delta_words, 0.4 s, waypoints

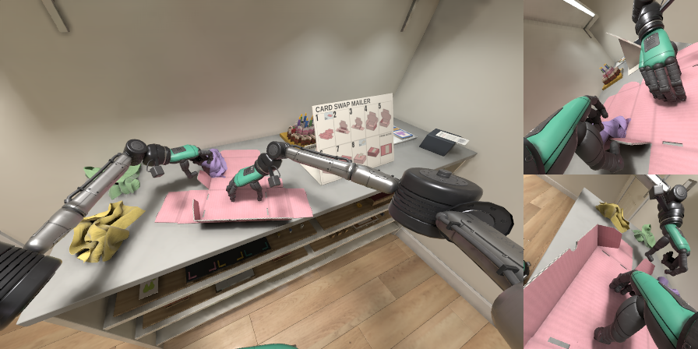R -49 472 415, 0 100 2, -100 0 1, 78, tips 15 0 124, 21 93 126, 4 93 125, -12 94 122, -27 95 107. L -213 422 512, 30 92 25, -72 39 -57, 30, tips 16 -16 107, 16 -78 107, 6 -44 74, -10 -40 66, -21 -39 59. Base. Head -6 33. Camera 489, 1 66 75, 100 -1 0

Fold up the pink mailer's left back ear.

R right 2 down 15 near 1 tipnear 1 tipright 2 open 4t500500500i501500499m500507502r500500500l500500500 L left 23 down 26 near 6 tipnear 5 cw 7 tipleft 7 open 2t500502500i500500500m500500500r500500500l499500501 B500500500 E501500
